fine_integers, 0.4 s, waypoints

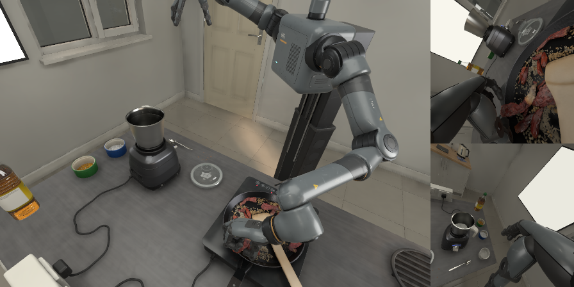R 511 -35 1390, 0 0 -100, 100 0 0, 96, tips 17 -13 122, 29 106 124, 6 107 125, -18 107 121. L 475 565 930, 29 18 -94, -71 69 -8, 23, tips 17 -19 108, 26 -73 109, 6 -44 75, -13 -40 67. Camera 615 821 1537, -19 -75 -63, -98 21 4
51110,-3547,139037,-22195,-22226,7,9600,1682,-1267,12194,2905,10594,12350,560,10698,12462,-1797,10677,12109,47527,56548,93031,-11071,25655,786,2253,1718,-1925,10770,2633,-7279,10913,560,-4379,7477,-1310,-4017,6663

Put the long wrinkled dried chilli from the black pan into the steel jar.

51098,-3548,139053,-22199,-22226,2,9600,1682,-1267,12195,2905,10594,12350,560,10697,12462,-1797,10676,12109,47511,56576,92317,-11076,25653,792,2251,1725,-1915,10771,2622,-7329,10832,560,-4383,7541,-1311,-4021,6726
